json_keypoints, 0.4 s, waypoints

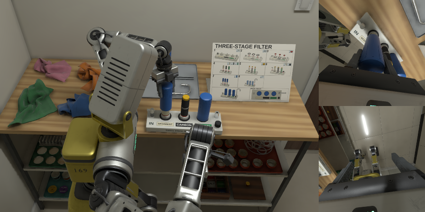R 309 -144 1113, 0 0 -100, 0 -100 0, 110. L 224 354 1042, 10 -15 -98, 84 55 0, 55. Base. Camera 196 -675 1938, 0 72 -69, 100 1 1
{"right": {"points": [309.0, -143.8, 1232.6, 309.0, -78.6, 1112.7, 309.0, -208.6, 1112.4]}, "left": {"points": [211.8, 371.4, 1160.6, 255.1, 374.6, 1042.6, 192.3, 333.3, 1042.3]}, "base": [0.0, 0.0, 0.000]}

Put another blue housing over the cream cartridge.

{"right": {"points": [309.2, -143.7, 1232.4, 309.1, -78.5, 1112.5, 309.1, -208.5, 1112.3]}, "left": {"points": [212.2, 371.3, 1118.8, 250.2, 372.0, 1000.5, 196.5, 336.8, 1000.5]}, "base": [-0.1, -0.1, 0.000]}
